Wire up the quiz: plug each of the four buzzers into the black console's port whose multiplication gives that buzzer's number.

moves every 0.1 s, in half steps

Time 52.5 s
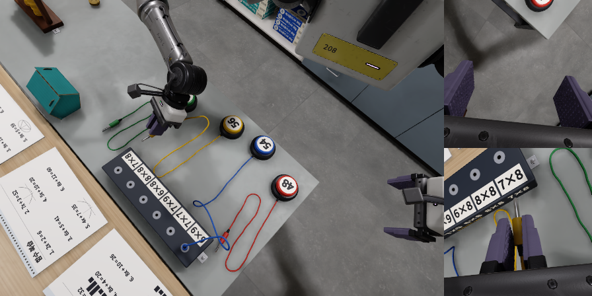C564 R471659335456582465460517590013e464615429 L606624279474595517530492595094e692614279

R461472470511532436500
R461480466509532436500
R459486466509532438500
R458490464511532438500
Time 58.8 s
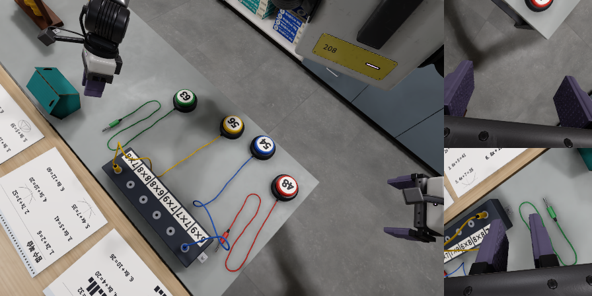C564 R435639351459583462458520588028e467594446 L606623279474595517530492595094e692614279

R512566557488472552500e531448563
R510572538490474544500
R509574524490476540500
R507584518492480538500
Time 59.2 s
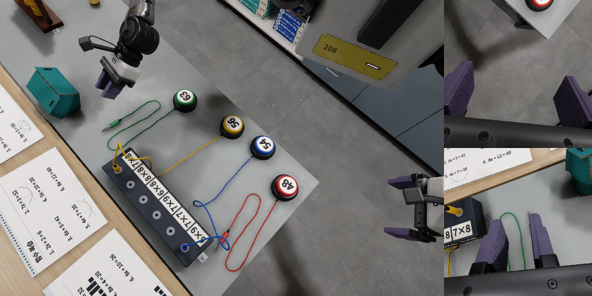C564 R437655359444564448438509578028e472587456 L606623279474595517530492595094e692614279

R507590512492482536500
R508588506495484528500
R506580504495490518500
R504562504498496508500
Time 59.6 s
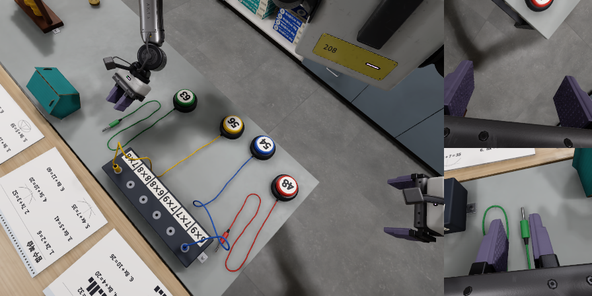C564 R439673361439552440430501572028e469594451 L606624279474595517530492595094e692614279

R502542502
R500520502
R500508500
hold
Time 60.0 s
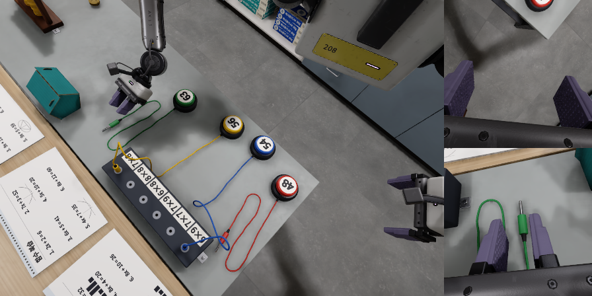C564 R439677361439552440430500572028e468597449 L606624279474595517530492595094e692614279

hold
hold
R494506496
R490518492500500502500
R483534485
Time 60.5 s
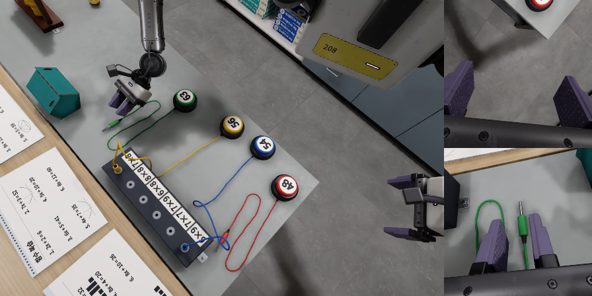C564 R438678360439552440430500572028e468599448 L606624279474595517530492595094e692614279

R479544481500502502500
R483544483
R488536489
R494526496
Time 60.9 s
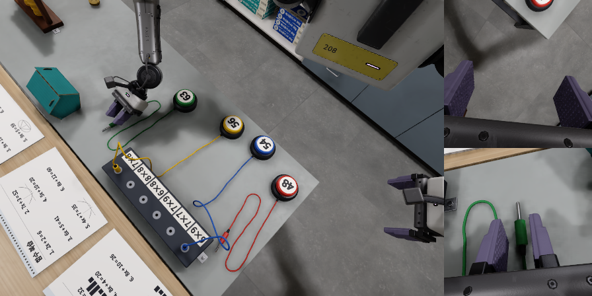C564 R435687357438551441431500572028e466606443 L606623279474595516530492595094e692614279

R498518500
hold
R500502500
hold
R498500500500500500472
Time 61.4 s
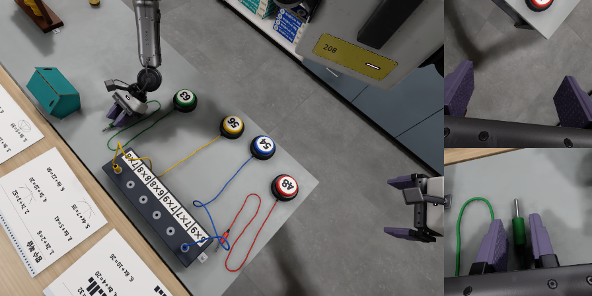C564 R434689357438551441431500572028e466607442 L606624279474595517530492595094e692614279

R500500500
hold
hold
hold
hold
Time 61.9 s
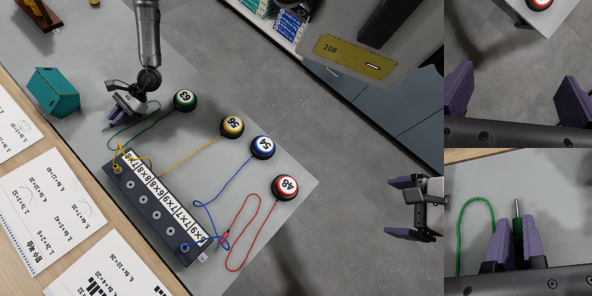C564 R434689357438551441431500572013e466607442 L606624279474595517530492595094e692614279

hold
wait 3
R504484504
R508464508
R511430513
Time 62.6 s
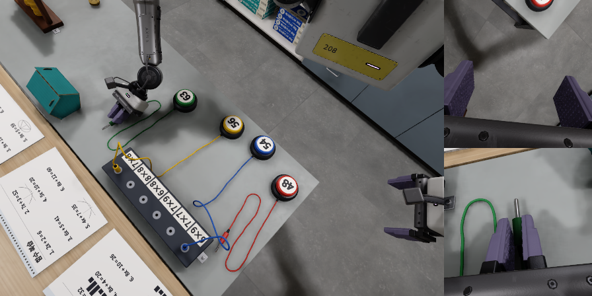C564 R435686358438551441431500572013e466605443 L606623279474595517530492595094e692614279

R513400513500502498500
R512376511502504494500
R508368508503506488500e527432559
R504370504503510480500e528438549
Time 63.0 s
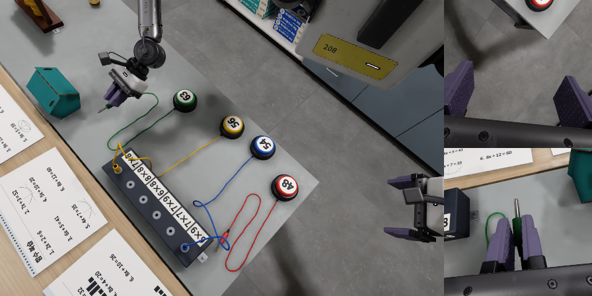C564 R437662360438555443433501574013e470591454 L606624279474595517530492595094e692614279

R504378500505516472500
R508386490507518466500
R515394477506520462500
R522406457508522460500
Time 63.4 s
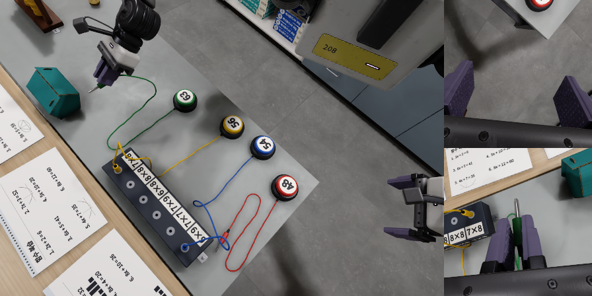C564 R439637358446570453444512582013e474583458 L606624279474595517530492595094e692614279

R535418433508524454500
R546436412508524450500
R554460398510526450500e448610354
R557480392510528450500
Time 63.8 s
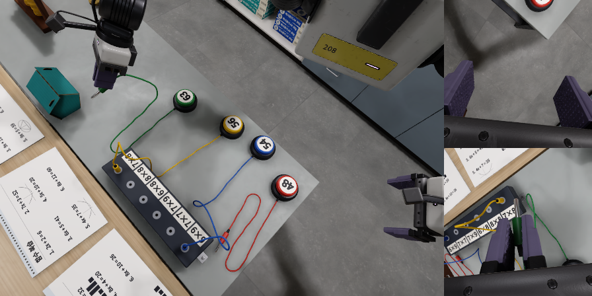C564 R448624342466587466466522591013e464599438 L606624279474595517530492595094e692614279

R557490388510528450500
R557498388512528448500
R557498388512528448500
R559502386510528450500e518510361
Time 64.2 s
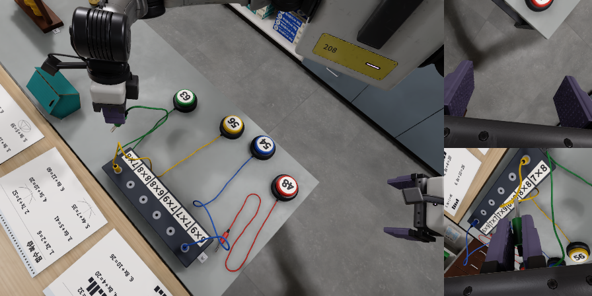C564 R460622319495597478493522597013e463612403 L606624279474595516530492595094e692614279

R559508386510526452500e523492377
R555522388508526454500e529496389
R551542392508526454500
R542572406508524456500
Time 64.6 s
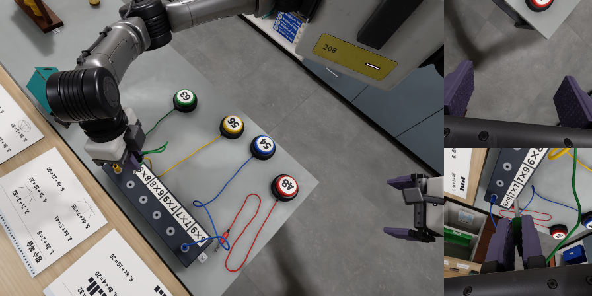C564 R471626295525595483518513598013e469612379 L606624279474595516530492595094e692614279

R529600427508522460500
R516622451505520466500
R505630472503516472500
R497624488503512482500
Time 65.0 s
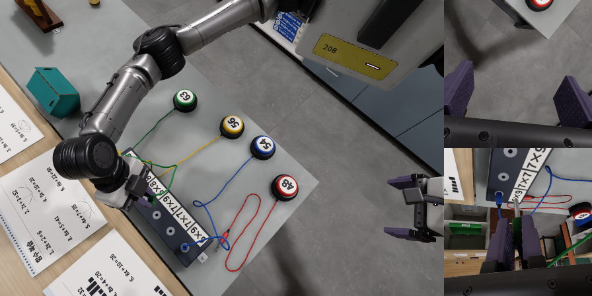C564 R476649283546587483533501594013e477623369 L606623279474595516530492595094e692614279

R492606496
R494578498
R496552498
R496528500
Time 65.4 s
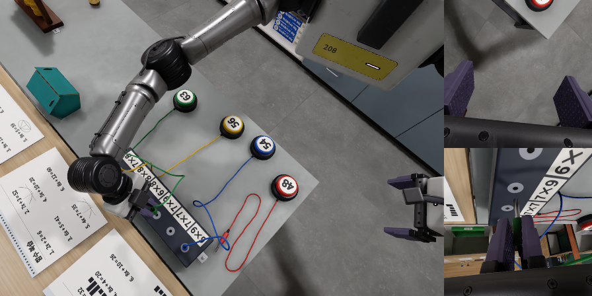C564 R475666283549586482535499594013e480630368 L606624279474595517530492595094e692614279

R498512500
hold
hold
hold
R502502502
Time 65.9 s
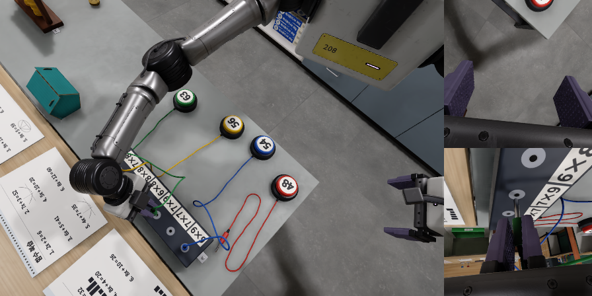C564 R475668283548586482535500594013e481630368 L606624279474595517530492595094e692614279

R502504502498498500500
R502508502
R502510502
R500514500
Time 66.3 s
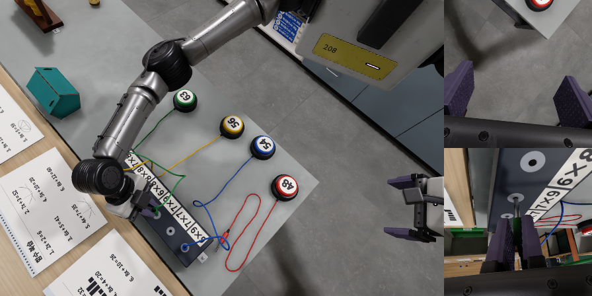C564 R475670283548586482535501594013e480631368 L606624279474595517530492595094e692614279

R500518500
R502522500502500500500
R502526502
R502528502
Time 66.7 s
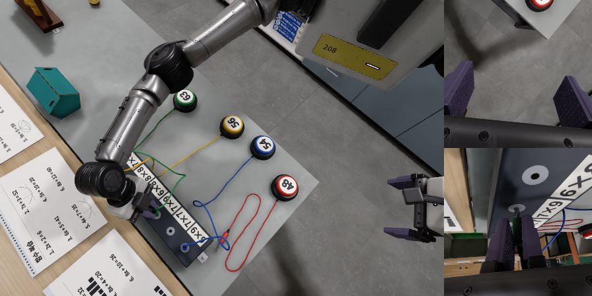C564 R475674283548586482534500594013e481633368 L606623279474595516530492595094e692614279

R502532504502500502500
R504532504
R504534506
R504528506504500502500
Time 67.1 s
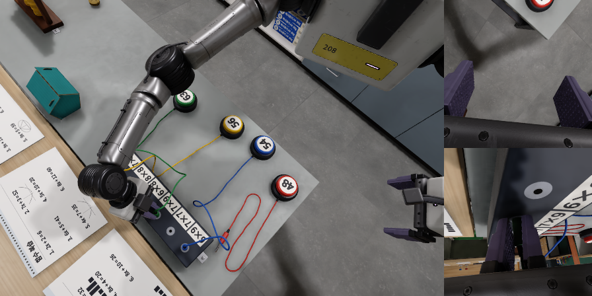C564 R475677283549586482534500594013e482634368 L606623279474595516530492595094e692614279

R504526506
hold
R506524506
R504516506502502504500e496500504
R502508502502502502500e498496504
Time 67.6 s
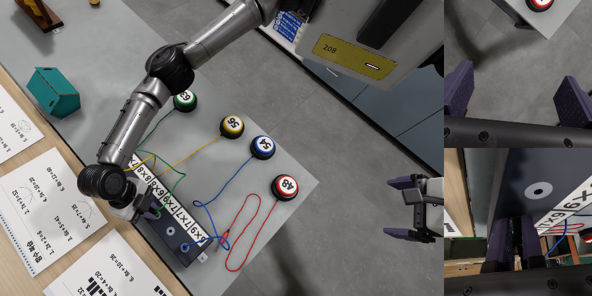C564 R475677283549586482535500594013e482634368 L606624279474595516530492595094e692614279

R502502502500500500500e498496500
R500496500
hold
hold
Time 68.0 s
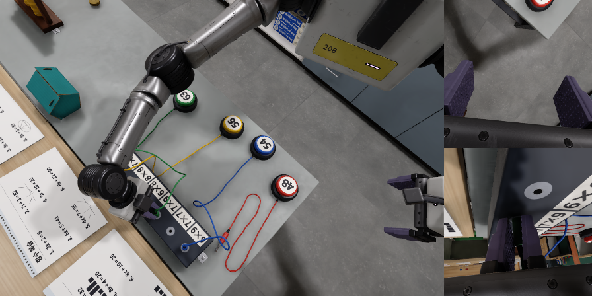C564 R475677283548586482535500594013e482633368 L606624279474595517530492595094e692614279

hold
R500496500500500498515
hold
hold
hold
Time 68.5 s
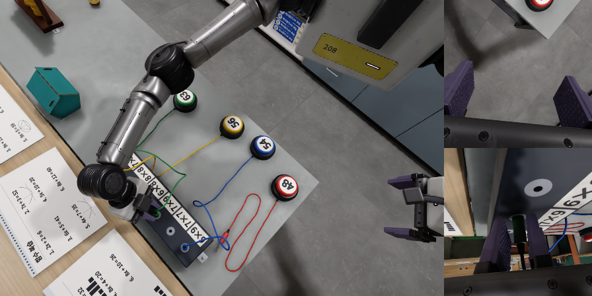C564 R475676283549585482535500594026e482633367 L606623279474595517530492595094e692614279

hold
hold
R498492500
R496480502
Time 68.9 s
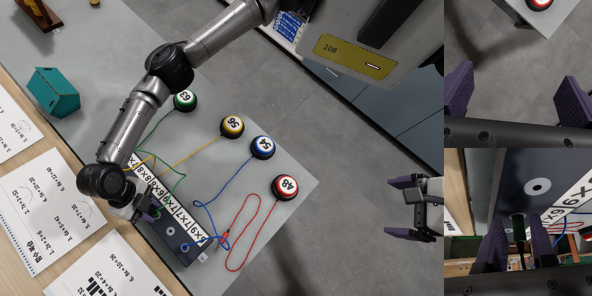C564 R475675283549585482535500594028e482633367 L606624279474595517530492595094e692614279

R488454503498498504500
R480426507495492512500
R478400507493486522500
R480386507489480534500
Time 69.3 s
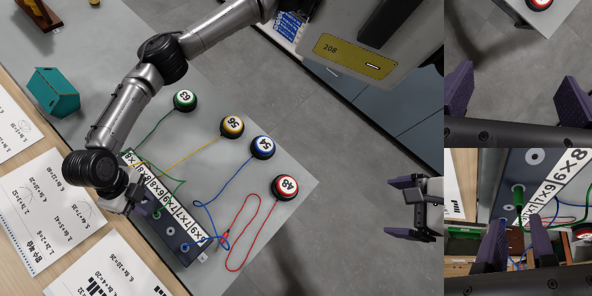C564 R472662284543589482530505595028e478627370 L606624279474595517530492595094e692614279

R496386504486474541500
R518394499486472545500
R546414490486470547500
R569436485484468547500e492468498
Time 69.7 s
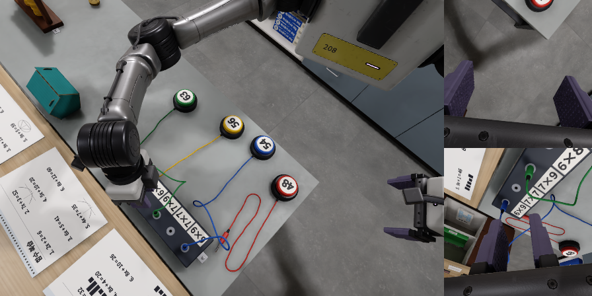C564 R477638283513597477502523597028e474618372 L606624279474595517530492595094e692614279

R585460482484468549500e500482490
R591478480484468551500e507490482
R595490476484468551500
R593498476484468549500
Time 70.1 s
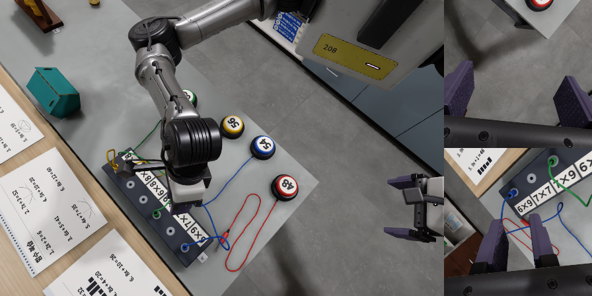C564 R496634279484592465470529591028e475615369 L606624279474595517530492595094e692614279

R593506476484466549500
R593516478484466551500
R591530480484468549500
R587548482484470549500
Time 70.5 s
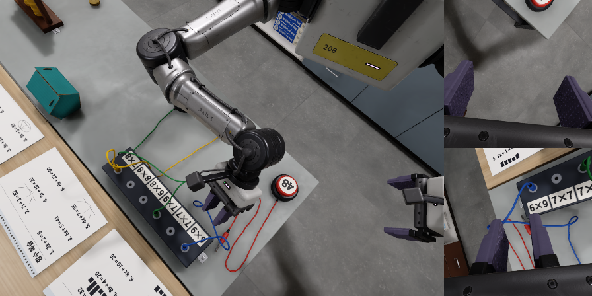C564 R515638274463577449440522577028e480617361 L606623279474595517530492595094e692614279

R575568487484470547500
R560588493484470545500
R542602498486472541500
R528608501488476538500
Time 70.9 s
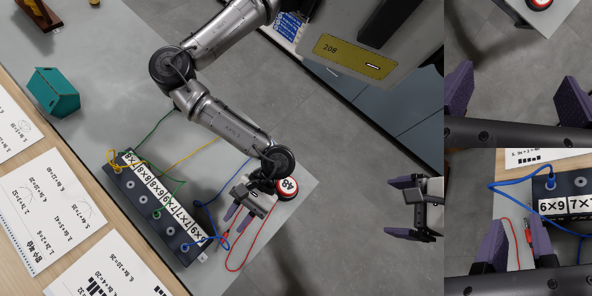C564 R526657273453557433421507561028e485625357 L606624279474595517530492595094e692614279

R516602503491482528500
R510588504495490514500
R506568504
R504544504500500502500
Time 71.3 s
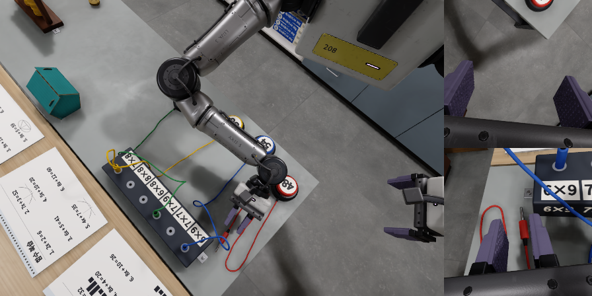C564 R528674274452550428417501556028e489634359 L606624279474595517530492595094e692614279

R502524502
hold
hold
hold
R496508496
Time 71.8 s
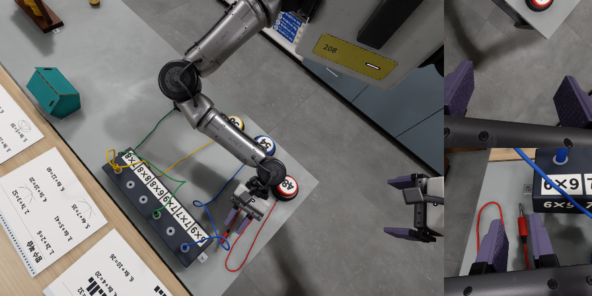C564 R529676274452550428417500556028e490636359 L606624279474595517530492595094e692614279

R492520490
R489536481
R487546477
R487548481
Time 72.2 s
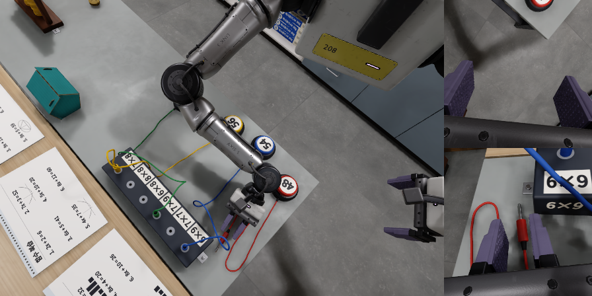C564 R526682271452550428417500556028e492638358 L606624279474595517530492595094e692614279

R491540488
R496528494
R500516498
R500508500
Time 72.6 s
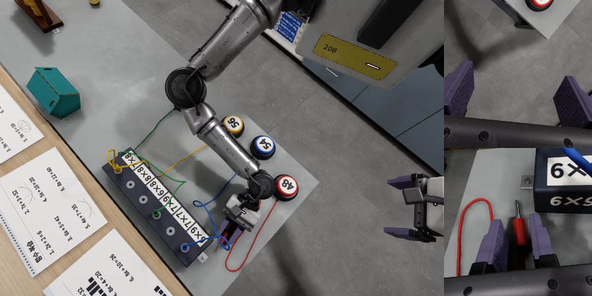C564 R525689269452550428417500556028e493641358 L606624279474595517530492595094e692614279

hold
hold
R500500500500500500472
hold
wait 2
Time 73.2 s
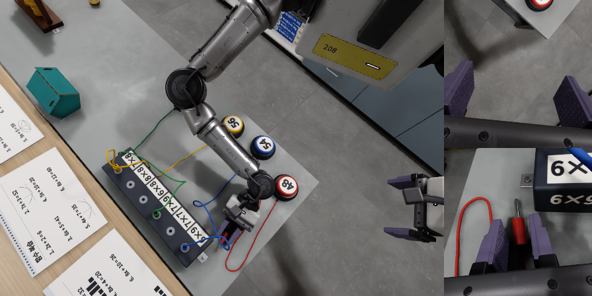C564 R525689269452550428417500556023e494641358 L606624279474595517530492595094e692614279

hold
hold
hold
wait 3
R504486508
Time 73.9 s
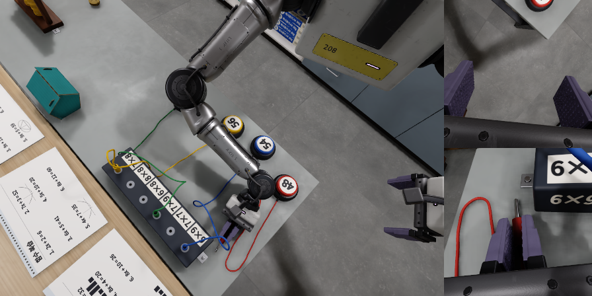C564 R525689269452550428417500556013e494641358 L606624279474595517530492595094e692614279

R509470516e488484501
R519440529e480472501
R524412535500500498500
R524390537504504492500
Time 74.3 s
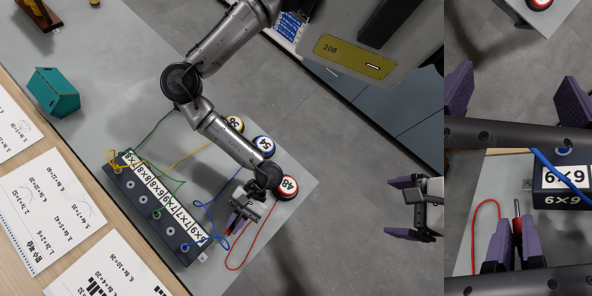C564 R529678274452550428417501556013e490636359 L606624279474595517530492595094e692614279

R521378533509508484500
R515374523515514475500
R505374514519518467500
R488380509522522461500
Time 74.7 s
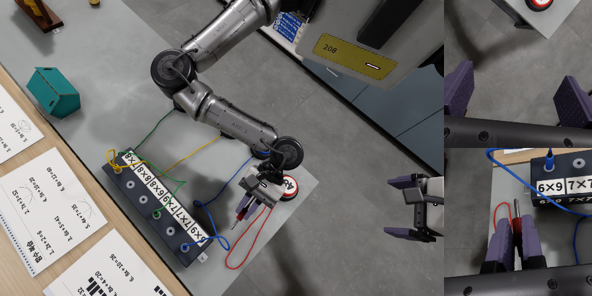C564 R532652280456564437423509563013e486626357 L606624279474595517530492595094e692614279

R466388511522524459500
R437410513524524455500
R415432516524524453500
R401456518526524453500
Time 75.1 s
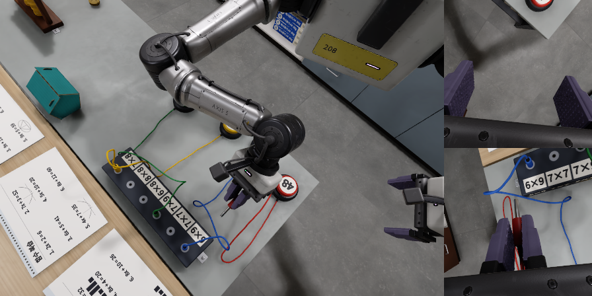C564 R520633283471585457440519577013e481617360 L606623279474595516530492595094e692614279

R395472517526526453500
R393486519526526451500
R391492519524526451500
R391496519524526453500
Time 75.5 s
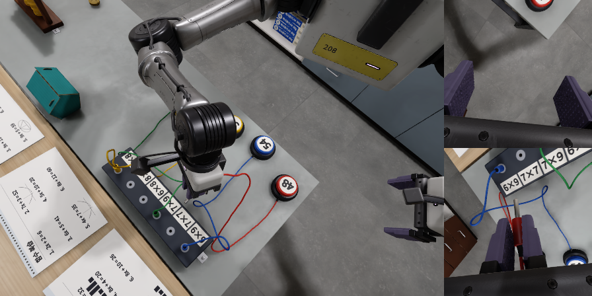C564 R501629286494597475459521589013e475615369 L606623279474595516530492595094e692614279

R391502519526526455500
R393516517526524455500e489478514
R395534517524524457500e494480504
R407562516522524459500e504504492
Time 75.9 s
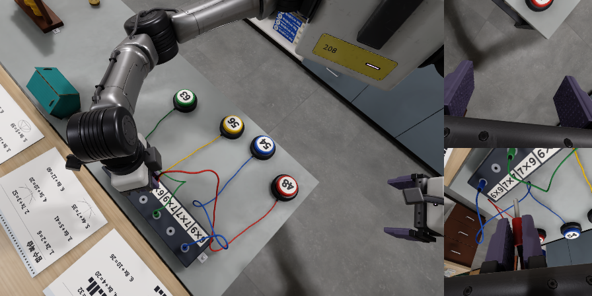C564 R475632290527596493485512598013e473612371 L606623279474595516530492595094e692614279

R429592511520520463500e517526481
R458616506517516469500e521532471
R480620503513514477500
R494610502509508486500
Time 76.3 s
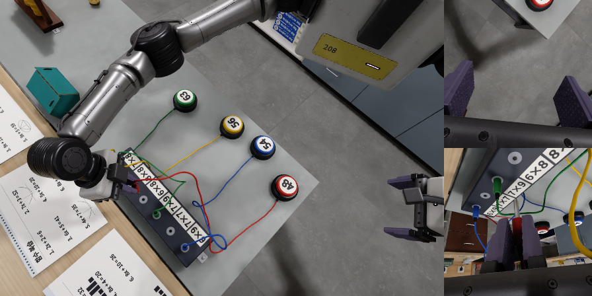C564 R465653292549587499499501600013e477618366 L606623279474595516530492595094e692614279

R500590502
R500560500
R498536500
R500516500
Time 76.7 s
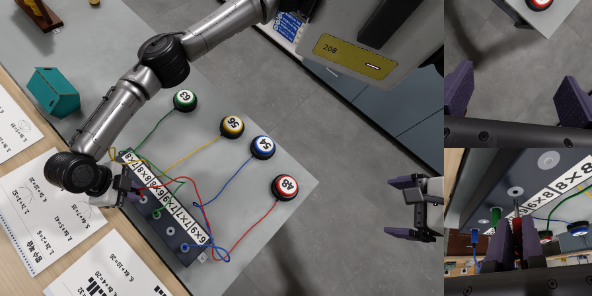C564 R465667292551586500500500600013e480623364 L606624279474595517530492595094e692614279

hold
R500500500
hold
hold
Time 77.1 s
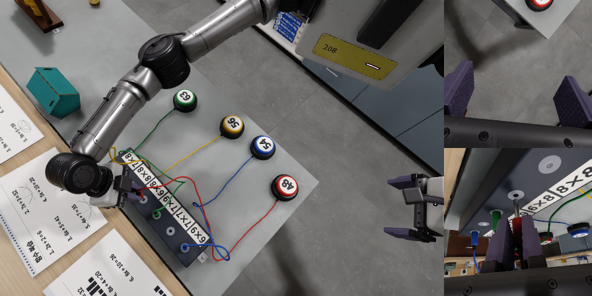C564 R465668292551586500500500600013e480623364 L606624279474595517530492595094e692614279

R502502500
R502504500500502500500
R502508502
R500510502
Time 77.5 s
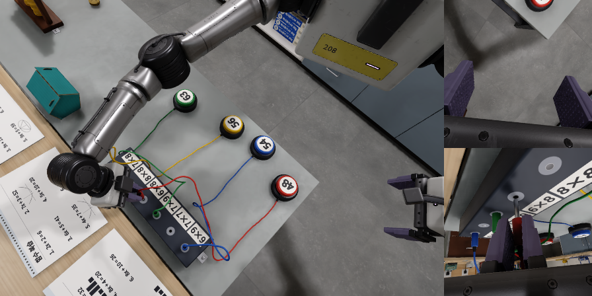C564 R465669292551586499501500600013e480624365 L606624279474595517530492595094e692614279

R500514500
R500518500
R502522500502500502500
R502524502
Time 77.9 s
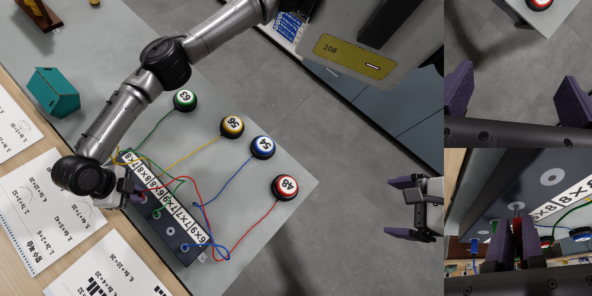C564 R465673292550586500501499600013e480625364 L606623279474595517530492595094e692614279

R502528502
R502532504
R504532506502500502500
R504532506502500504500
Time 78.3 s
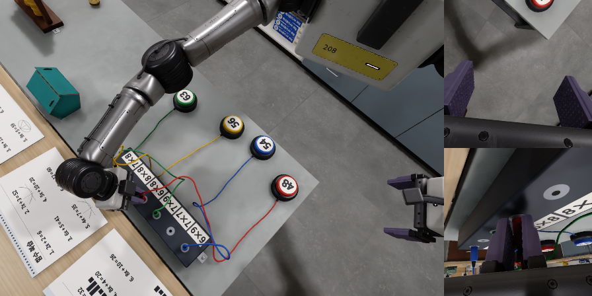C564 R465677292550587500501500600013e481627364 L606623279474595516530492595094e692614279

R504528506
R506526508
hold
R506524506
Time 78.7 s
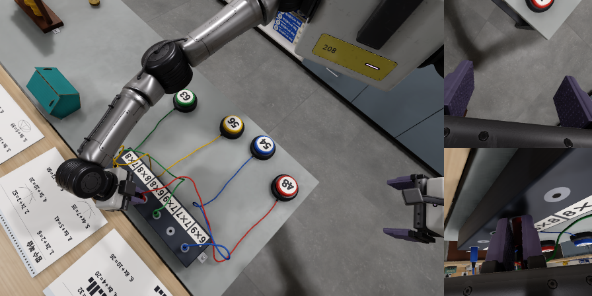C564 R465677292551586499501500600013e482627364 L605623279474595516530492595094e692614279

R504518504
R502508502502500502500
R500502502500500500500
R500498500
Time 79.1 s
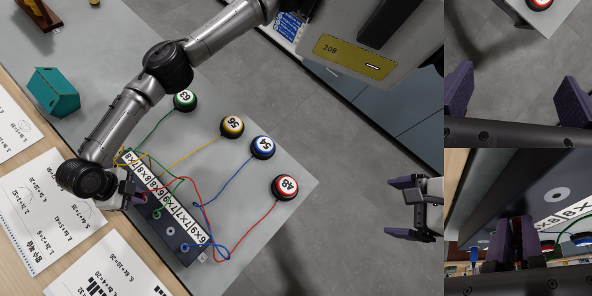C564 R465677292551586499501500600013e482627363 L606624279474595516530492595094e692615279

R500496500
hold
hold
R500500500
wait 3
R500500500500500500515
hold
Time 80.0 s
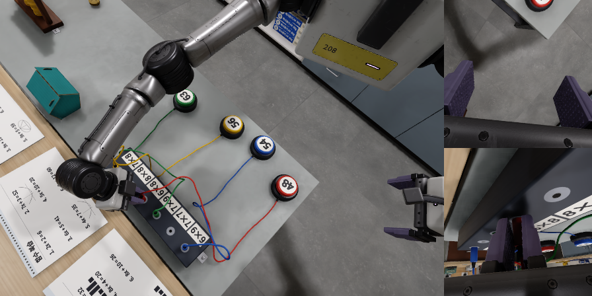C564 R465677292550586500501500600013e482627363 L606623279474595517530492595094e692614279

hold
hold
hold
hold
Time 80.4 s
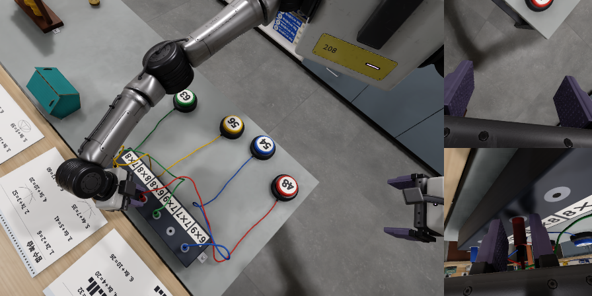C564 R465677292550586500501500600028e482627363 L606624279474595517530492595094e692614279

R498494500
R496480500
R490460500498498504500
R482436499493492514500
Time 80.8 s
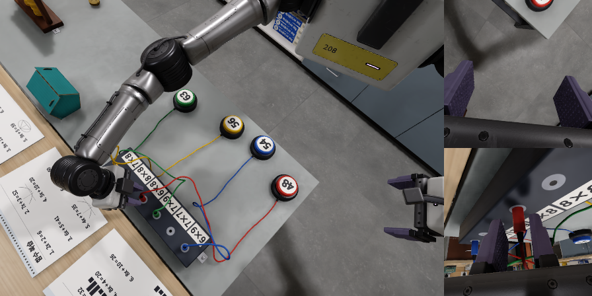C564 R464671292549587499500501600028e481625364 L606623279474595517530492595094e692614279

R474420501489484530500
R472416501482476543500
R474422501480472551532
R480426503478470555500
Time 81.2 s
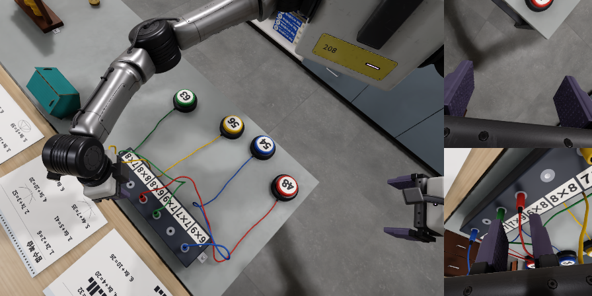C564 R458654292519598493481511598028e474619372 L606624279474595517530492595094e692614279

R484430507478470555500
R489432512478470555500
R497434516478470555500
R507436520475468557500
